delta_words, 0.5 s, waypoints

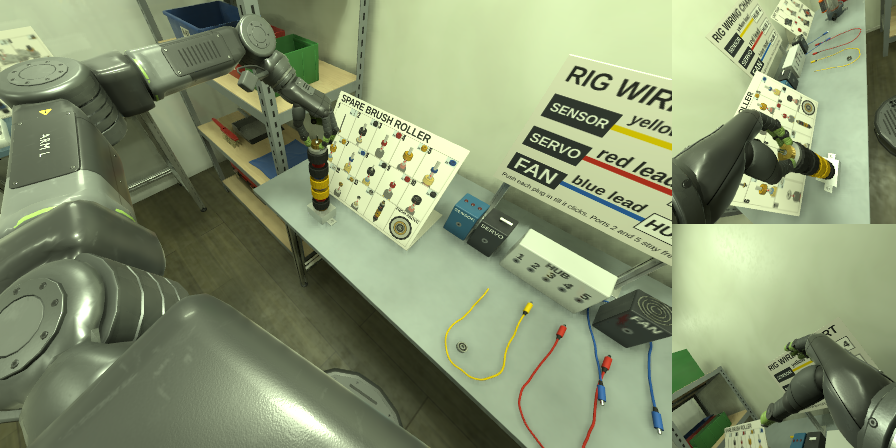R 473 184 127, -52 0 85, 79 -39 48, 96, tips 15 -12 123, 21 106 124, 4 106 125, -13 107 122, -28 104 102. L -47 357 529, 4 100 -1, -99 4 14, 20, tips 15 -29 124, 24 -62 124, 10 -66 125, -10 -40 61, -21 -40 55. Base. Head 31 52. Camera 622, 0 79 62, 100 0 0

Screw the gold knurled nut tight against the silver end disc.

R right 0t500500500 L right 1 down 1 cw 20 close 15t506456477i496518493m495523489r500499496l500500497 B500500500 E501500
